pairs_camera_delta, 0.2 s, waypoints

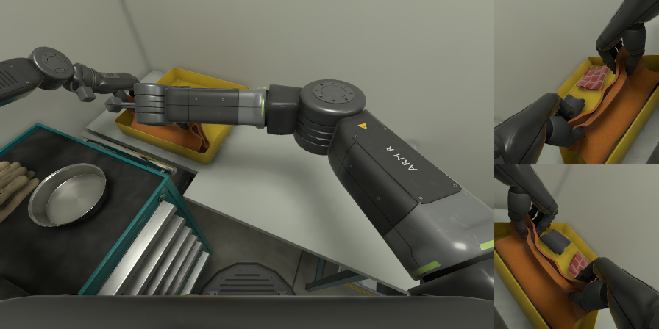R -176 -121 609, 1 43 90, 6 -90 43, 2, tips 16 37 126, 22 54 127, 4 54 127, -13 47 122, -28 49 109. L -324 -175 645, 10 46 88, -68 67 -28, 2, tips 16 -36 126, 21 -53 126, 4 -53 126, -12 -47 122, -27 -49 110. Base. Head 0 55. Camera 531, 0 -56 -83

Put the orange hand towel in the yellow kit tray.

R: position x=+12 y=-8 z=+34 rotation rx=-1.1 ry=-0.2 rz=+0.1 grip=-2 thumb thumb_x=+3 thumb_y=+34 thumb_z=-15 index index_x=-3 index_y=-19 index_z=-8 middle middle_x=+1 middle_y=-11 middle_z=-5 ring ring_x=+0 ring_y=+1 ring_z=+0 little little_x=+0 little_y=+1 little_z=+0 | L: position x=+10 y=-9 z=+33 rotation rx=-0.9 ry=-1.0 rz=+0.3 grip=-2 thumb thumb_x=+3 thumb_y=-33 thumb_z=-15 index index_x=-1 index_y=+20 index_z=-9 middle middle_x=+1 middle_y=+10 middle_z=-5 ring ring_x=+0 ring_y=-1 ring_z=+0 little little_x=+0 little_y=+0 little_z=+0 | base forward=+0 left=+0 turn_left=+0.0
